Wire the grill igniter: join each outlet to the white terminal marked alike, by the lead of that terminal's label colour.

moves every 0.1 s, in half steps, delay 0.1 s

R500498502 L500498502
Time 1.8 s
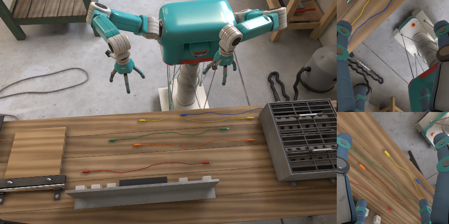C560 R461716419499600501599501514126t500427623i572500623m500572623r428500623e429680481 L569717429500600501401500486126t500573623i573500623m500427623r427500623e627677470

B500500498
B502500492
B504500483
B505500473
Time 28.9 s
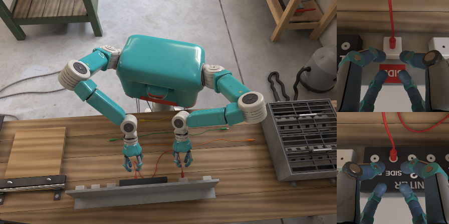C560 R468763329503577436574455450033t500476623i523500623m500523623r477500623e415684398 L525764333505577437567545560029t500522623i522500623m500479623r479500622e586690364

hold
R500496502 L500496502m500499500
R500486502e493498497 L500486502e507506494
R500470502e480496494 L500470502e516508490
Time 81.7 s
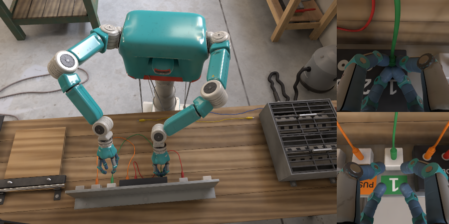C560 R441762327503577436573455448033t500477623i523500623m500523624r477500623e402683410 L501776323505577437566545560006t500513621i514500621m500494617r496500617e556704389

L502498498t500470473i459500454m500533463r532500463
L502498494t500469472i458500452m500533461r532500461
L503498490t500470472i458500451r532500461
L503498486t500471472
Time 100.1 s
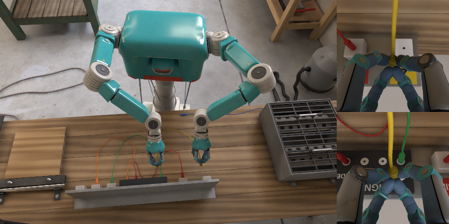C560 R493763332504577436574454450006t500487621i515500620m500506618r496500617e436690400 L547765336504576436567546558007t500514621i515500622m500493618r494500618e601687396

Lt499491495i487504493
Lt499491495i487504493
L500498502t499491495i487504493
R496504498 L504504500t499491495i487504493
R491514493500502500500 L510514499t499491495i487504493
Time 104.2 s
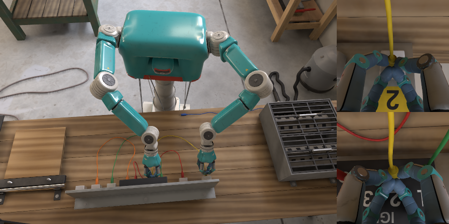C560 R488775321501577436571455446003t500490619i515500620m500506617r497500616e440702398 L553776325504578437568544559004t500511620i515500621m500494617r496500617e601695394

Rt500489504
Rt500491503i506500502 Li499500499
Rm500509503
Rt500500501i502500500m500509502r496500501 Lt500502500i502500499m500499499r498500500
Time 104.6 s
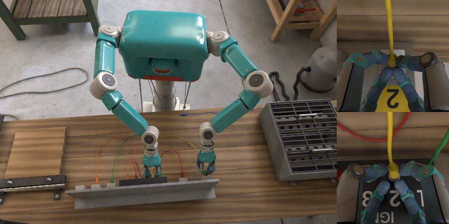C560 R488775321501577436571454447020t500480623i519500623m500513621r484500622e440702398 L553776325504577436568545558009t500514620i518500622m500491618r494500617e601695394

R498498502500498500500t500502499i499500500m500510502r496500501 L500496504t500503500
R498496504500494500500m500511503r495500502 L501490508
R500496506500492500500m500510503 L499478516t500502500
R503496508500494500500t500505500i496500500m500501502r502500501 L500466524m500497501r497500501
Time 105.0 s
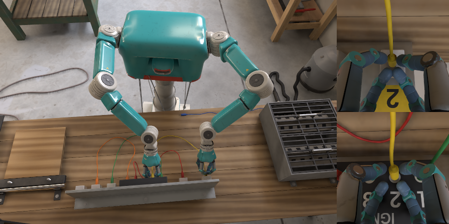C560 R488775321502577436572455448025t500480623i520500623m500518622r481500623e439702398 L553776326504577437568545558013t500516620i519500621m500490617r492500617e601695394

R500496506i495500500m500496500r505500500 L500458532t500503501i502500501m500492503r491500503
Ri495500500m500494499r506500499 L498452536t500504503i503500502m500490505r489500505e513462517
Rt500504498i493500497m500491496r508500496 L498458532t500505503m500491504r489500504
Rt500514491i479500487m500479487r521500487 L498470524m500493503r492500503
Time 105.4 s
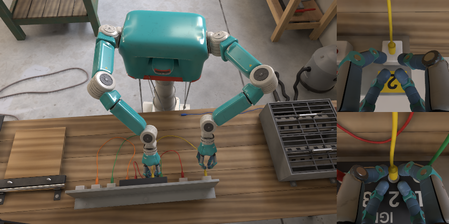C560 R489775322504577436574455450021t500483624i517500624m500518624r483500624e438701398 L553768332503577436568545558021t500519621i521500622m500485620r486500620e604688397

Rt500522485i469500476m500470478r529500478 L499484514t500502501i501500501
Rt500522485i469500476m500474480r526500480 Lm500497501r497500501
Ri468500476 Lt500501500i501500500
Rt500521486i468500476
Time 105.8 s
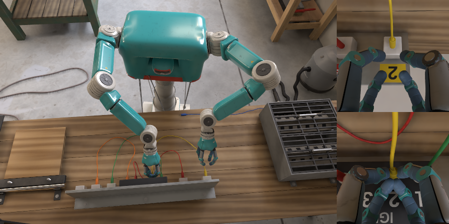C560 R488775322504577436574455450005t500487621i514500621m500506617r496500616e437701398 L553764335504577437568545558031t500522623i523500623m500478623r478500623e605686399

Ri468500475
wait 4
R500494500
hold
hold
hold
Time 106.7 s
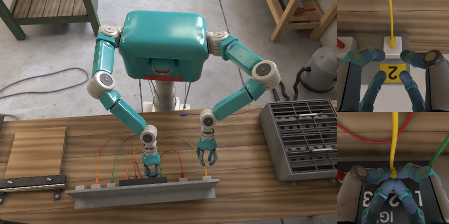C560 R488775322504577436574455450005t500487621i514500621m500506617r496500616e437701398 L553764335504577437568545558032t500523623i523500623m500477623r477500623e605686399

R500498498t500524481i464500468m500475477r524500478
R502498494t500531472i458500453m500468464r531500465
R501498490t500531471i458500451m500467462r532500463
R499498486
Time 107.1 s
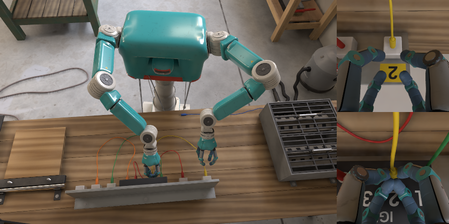C560 R489775322504577436574455450003t500489620i514500621m500505616r496500616e438701398 L553764335504577436568545558032t500523623i523500623m500477623r477500623e605686399

R499498482t500529474
R499498480498498500500
R499500478t500528475
R499498480t500529473
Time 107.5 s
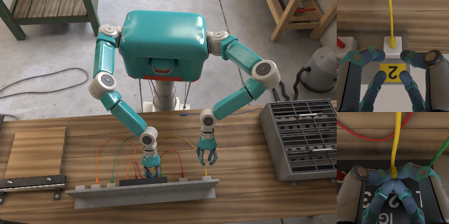C560 R489775320504577437574455450002t500489619i514500621m500505616r497500616e439703398 L553764336504577436568545558032t500523623i523500623m500477623r477500623e605686399

R499500478
R498500476
R501500478
R501498478
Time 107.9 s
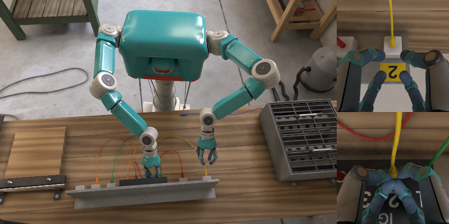C560 R489775320504578437574455450002t500489619i514500621m500505616r497500616e439704398 L553763336504577436568545558032t500523623i523500623m500477623r477500623e605686399

hold
R499496478
hold
hold
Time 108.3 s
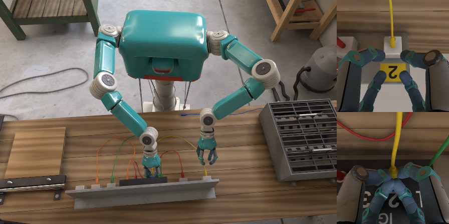C560 R489775320504578437574456450002t500489619i514500621m500505616r497500616e439704398 L553763336504577436568545558032t500523623i523500623m500477623r477500623e605686399

R499496488t500517488i472500480m500480484r519500484
R500496498t500501500i499500500m500499500r501500500
R500496500t500498500i501500500m500501500r499500500
Rt500498500i501500500m500501500r498500500
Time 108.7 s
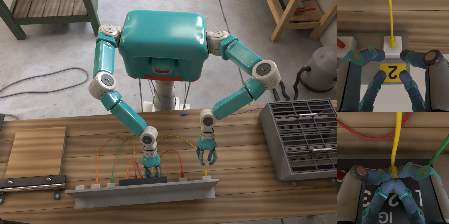C560 R489775320504577436574455450005t500488620i516500622m500507618r495500617e439702398 L553764335504577437568545558032t500523623i523500623m500477623r477500623e605686399

hold
Rt500501499i498500499m500498499r501500499
R498496504t500497500i502500499m500501499r498500499
R499490508
R499478516t500497500i502500499
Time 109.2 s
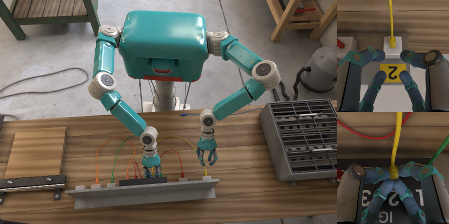C560 R489774320504577436574455451009t500486619i518500622m500509618r493500617e438702398 L553764335504577437568545558032t500523623i523500623m500477623r477500623e605686399

R500466524t500499500
R500456532t500498501i502500500m500505502r494500503e488452507
R499452538t500496502i503500501m500509504r490500505
R498458534t500495503i503500502m500511505r488500506
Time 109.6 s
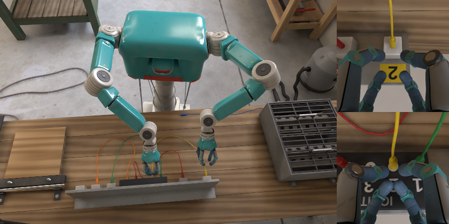C560 R488769325504577436574455451014t500483620i520500621m500510617r491500616e436695399 L553764335504577437568545558032t500523623i523500623m500477623r477500623e605686399

R500470524m500509504r490500504
R501484512t500497502m500506503
R500494506
Rm500502501r498500501
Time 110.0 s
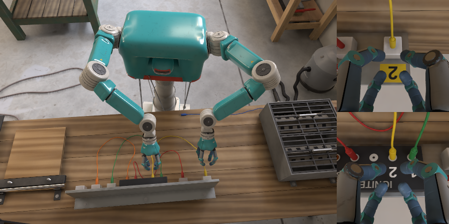C560 R488762330504577436574455451029t500478623i523500623m500521622r479500622e433688401 L553764335504577437568545558032t500523623i523500623m500477623r477500623e605686399

hold
Rm500501500 L500496504
L501496510
L499496520
L498496534
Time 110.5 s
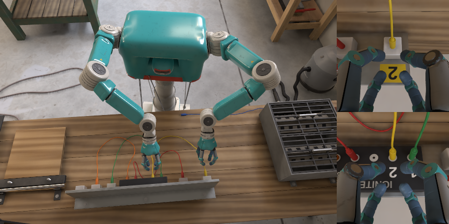C560 R488762330504577436574455451032t500477623i523500623m500523623r477500623e433688401 L553764336503577437568545558032t500523623i523500623m500477623r477500623e605685399

L497498542
L497498538
L500496528
L499496514
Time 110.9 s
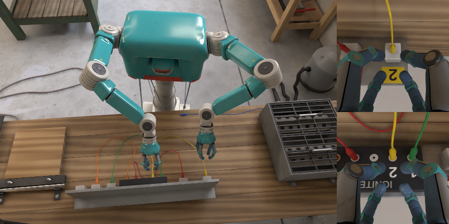C560 R488762330504577436574455451032t500477623i523500623m500523623r477500623e433688401 L552764343504577437568545558032t500523623i523500623m500477623r477500623e607685400

hold
L500498502
hold
hold
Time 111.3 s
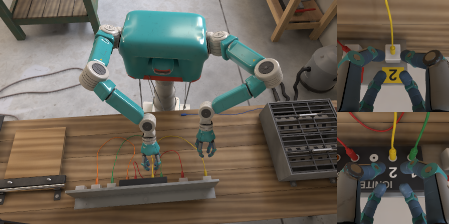C560 R488762330504577436574455451032t500477623i523500623m500523623r477500623e433688401 L552764345504577437568545558032t500523623i523500623m500477623r477500623e608685400

hold
B499500503
B497500513
B494500528
R504494504 L502496506 B490500542
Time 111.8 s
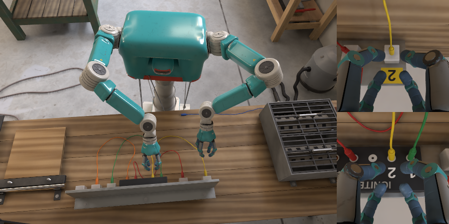C560 R490763330505577436575455451032t500477623i523500623m500523623r477500623e434688400 L554764346504577437567545559032t500523623i523500623m500477623r477500623e609685402

B487502554
R502496502 B485503564
L502498500 B483505574
R502500500 L502498500500498500500 B482506582
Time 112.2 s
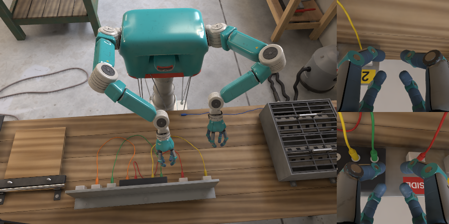C560 R509762335513577437580455462032t500477623i523500623m500523623r477500623e444688397 L570764360513577438559545567032t500523623i523500623m500477623r477500623e617685422

L502496502 B483508588
R502498502 B483510590
B485512586
B487514580
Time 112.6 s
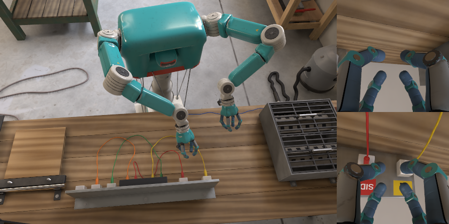C560 R534762346525577441586455477032t500477623i523500623m500523623r477500623e459688395 L590764381525577441544545578032t500523623i523500623m500477623r477500623e624685451

B490517569
B493519555
R499498497 L499498497 B497520539
hold
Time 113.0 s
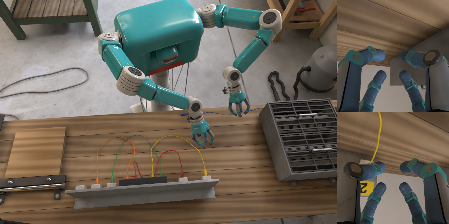C560 R553762357533577445589455491032t500477623i523500623m500523623r477500623e471688394 L602764400533577446532545583032t500523623i523500623m500477623r477500623e626685474

R497498501 L498498499
R497498501 L497498501500502500500
hold
hold
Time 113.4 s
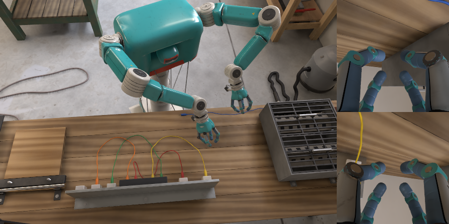C560 R558763359536577447589455494032t500477623i523500623m500523623r477500623e475688393 L605764404535577447529545585032t500523623i523500623m500477623r477500623e626685480

R497496501
hold
hold
hold
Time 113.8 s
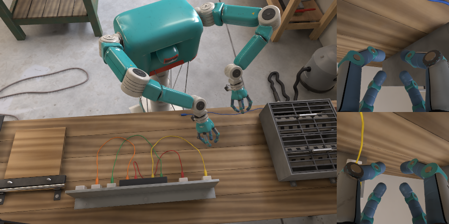C560 R557762359536577447589455494032t500477623i523500623m500523623r477500623e474688393 L605764404535577447530545584032t500523623i523500623m500477623r477500623e626685480

B500500500 E491500
E467500
E434500
R496496498 L498496499 E405500
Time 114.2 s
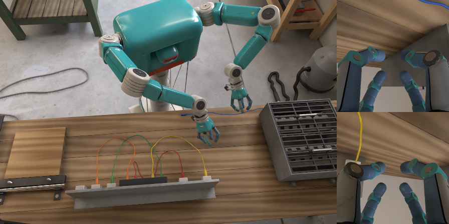C560 R558762360536577447589455495032t500477623i523500623m500523623r477500623e474688393 L606764406535577447529545585032t500523623i523500623m500477623r477500623e626685481

L498500493 E390500
R496498501 E394500
L497494506 E418500
R500496504 L500496506
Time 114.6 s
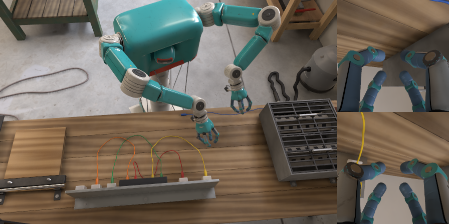C560 R557762359536577447589455494032t500477623i523500623m500523623r477500623e474688393 L605764404535577447530545584032t500523623i523500623m500477623r477500623e626685480

R504498502 L502498504
hold
hold
hold
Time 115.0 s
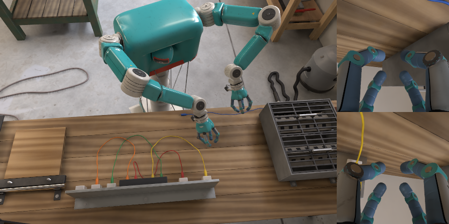C560 R557762359536577447589455494032t500477623i523500623m500523623r477500623e474688393 L605764404535577447530545584032t500523623i523500623m500477623r477500623e626685480

hold
hold
L500498510
L498496521
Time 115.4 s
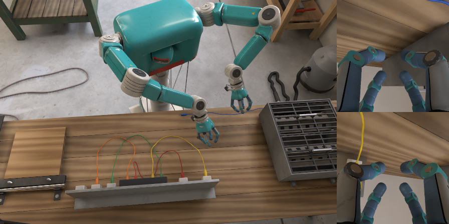C560 R557762359536577447589455494032t500477623i523500623m500523623r477500623e474688393 L605764404535577447530545584032t500523623i523500623m500477623r477500623e626685480

L496496535
L498496543
L499498539
L499498527
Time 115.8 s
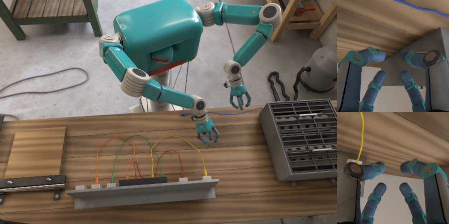C560 R557762359536577447589455494032t500477623i523500623m500523623r477500623e474688393 L605764411535577447530545584032t500523623i523500623m500477623r477500623e628684484

L497498515
hold
hold
hold
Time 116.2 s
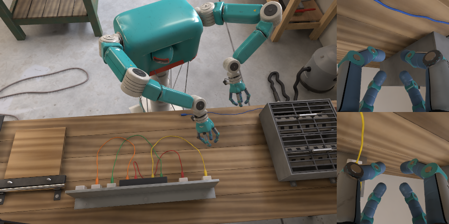C560 R557762359536577447589455494032t500477623i523500623m500523623r477500623e474688393 L605764414535577447530545584032t500523623i523500623m500477623r477500623e629684486

B500500505
B500500519
R500498502 L500496502 B500500538
R503496506 B500501551
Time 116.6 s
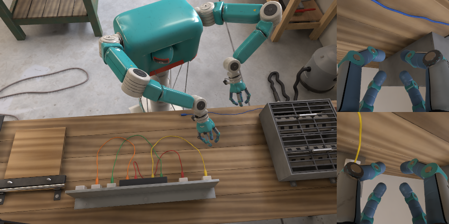C560 R560762360537577447589455496032t500477623i523500623m500523623r477500623e476688392 L606764416536577448528544585032t500523623i523500623m500477623r477500623e629684488

L502498504 B500503554
B500505548
B500507535
B500508517
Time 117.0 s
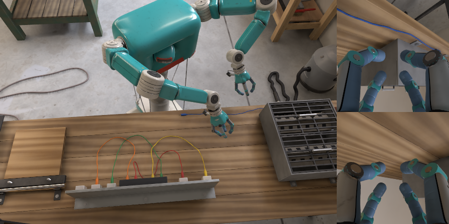C560 R579762371544577453589455509032t500477623i523500623m500523623r477500623e491688390 L616764433543577454515545588032t500523623i523500623m500477623r477500623e628684508

R496496500 L496496500
L496496500
hold
R498498500
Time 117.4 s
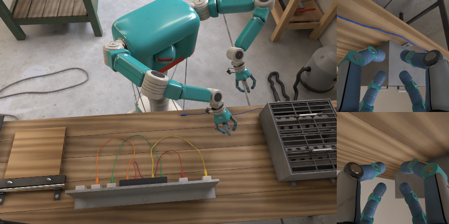C560 R582762373545577455588455512032t500477623i523500623m500523623r477500623e493688390 L617764437544577455512545589032t500523623i523500623m500477623r477500623e627684512

hold
hold
hold
R496498504500504500500 B500500500
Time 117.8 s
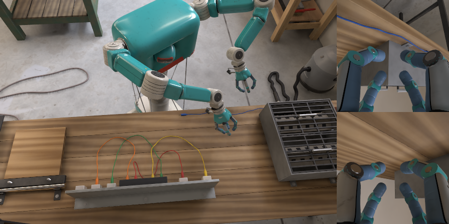C560 R582762373546577455588455512032t500477623i523500623m500523623r477500623e493688390 L617764437545577455512545589032t500523623i523500623m500477623r477500623e627684512

R492498508500510500500
R488498516500518500500
R484500516500524500500
R480504520500532500500
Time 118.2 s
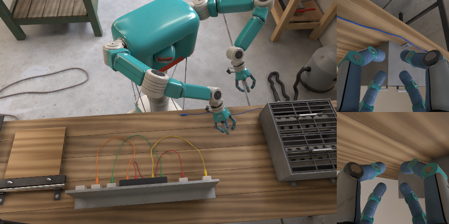C560 R580762375542577451589455505032t500477623i523500623m500523623r477500623e494688391 L617764437545577455512545589032t500523623i523500623m500477623r477500623e626684512

R474504523500536500500
R473504525500538500500
R474502523500538500500
R476502524500538502500
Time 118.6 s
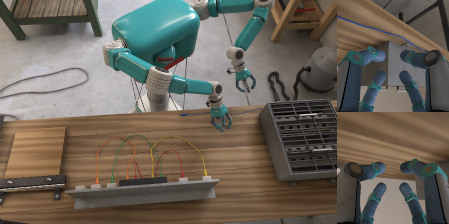C560 R575764379529577442587454482032t500477623i523500623m500523623r477500623e498687395 L617764437545577455512545589032t500523623i523500623m500477623r477500623e627684512

R476504524500538502500
R474504523500538500500
R474504523500538500500
R474502521500538500500
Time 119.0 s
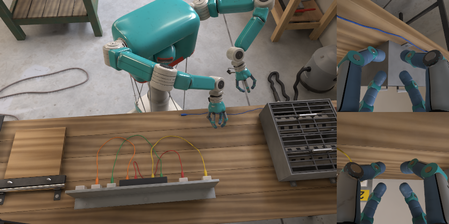C560 R569765383511576436579454459032t500477623i523500623m500523623r477500623e503688399 L617764437545577455512545589032t500523623i523500623m500477623r477500623e627684512

R476504522502538500500
R474504523502538500500
R474504521500538502500
R474504521500538502500
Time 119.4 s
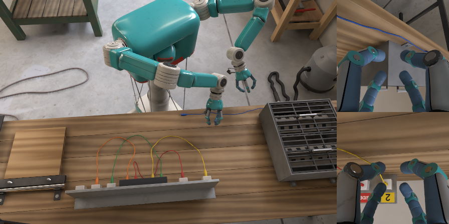C560 R563766388493577436563454437032t500477623i523500623m500523623r477500623e506691403 L617764437545577455512545589032t500523623i523500623m500477623r477500623e627684512

R474502521500538500500
R474502521500538500500
R474504521500538500500
R476504522500538500500
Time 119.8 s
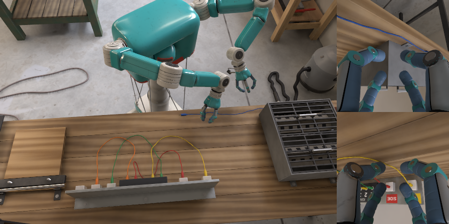C560 R557768392474577441543454422032t500477623i523500623m500523623r477500623e509694405 L617764437545577455512545589032t500523623i523500623m500477623r477500623e627684512

R476502522500538500500
R474502521500538502500
R474504521500538502500
R474504521500536500500
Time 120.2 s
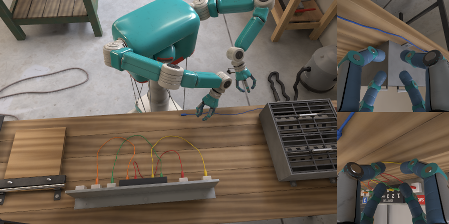C560 R551769397459577451519454413032t500477623i523500623m500523623r477500623e510697406 L617764437545577455512545589032t500523623i523500623m500477623r477500623e627684512

R474502519500536500500
R474502519500538500500
R474504519500538500500
R474504519500538500500
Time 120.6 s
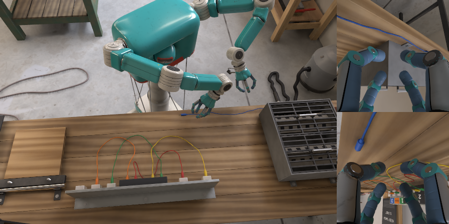C560 R545770401447576464494454411032t500477623i523500623m500523623r477500623e510699405 L617764437545577455512545589032t500523623i523500623m500477623r477500623e627684512

R472502519502538500500
R472502519502538500500e492500486
R474504519500538502500e490500488
R476506520500534502500e488510482
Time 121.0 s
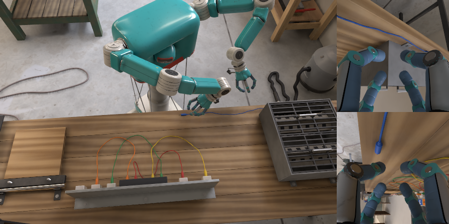C560 R539772406439577481469455416032t500477623i523500623m500523623r477500623e508700402 L617764437545577455512545589032t500523623i523500623m500477623r477500623e627684512

R478512518500530500500e484510480
R484518512500522500500
R490522508500514500500
R496516506500508500500
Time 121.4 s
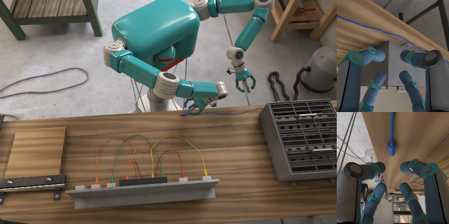C560 R535775410436576495452454425032t500477623i523500623m500523623r477500623e505703398 L617764437545577455512545589032t500523623i523500623m500477623r477500623e627684512

R496512502
R498506502
hold
hold
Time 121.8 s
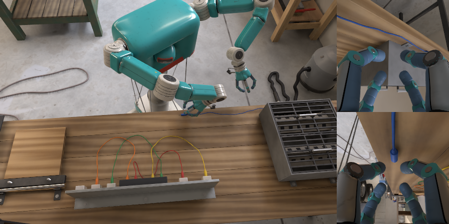C560 R534778410435576498449454427032t500477623i523500623m500523623r477500623e505705398 L617764437545577455512545589032t500523623i523500623m500477623r477500623e627684512

R500498500
hold
R498498502
R494504500500498500500
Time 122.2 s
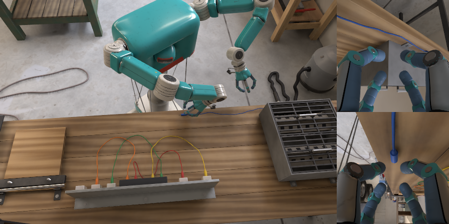C560 R534778410436576497449454427032t500477623i523500623m500523623r477500623e505705398 L617764437545577455512545589032t500523623i523500623m500477623r477500623e627684512

R488510500
R482518498500496498500
R480524498
R484524500500498500500
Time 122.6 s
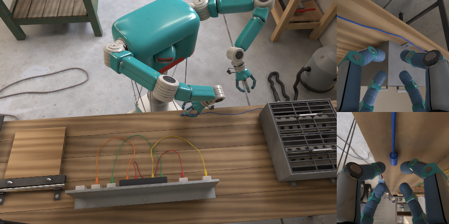C560 R532781410436577496450455426032t500477623i523500623m500523623r477500623e504706397 L617764437545577455512545589032t500523623i523500623m500477623r477500623e627684512

R492520500498498500500
R496514502
R498508502t500505500i496500500m500496500r504500500
R498504500t500505500i495500500m500495500r505500500
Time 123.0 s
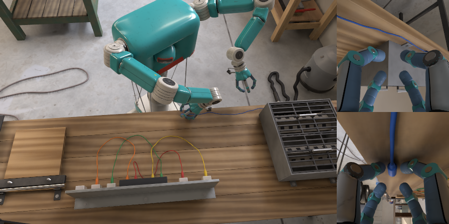C560 R530786409436577495451454426032t500478623i523500623m500523623r477500623e504708396 L617764437545577455512545589032t500523623i523500623m500477623r477500623e627684512

R498504500t500504500
R500504500t500504500i496500500m500495500r505500500
R500506502t500499500i498500500m500495500r505500500
R500506502t500508496i488500494m500486493r514500493
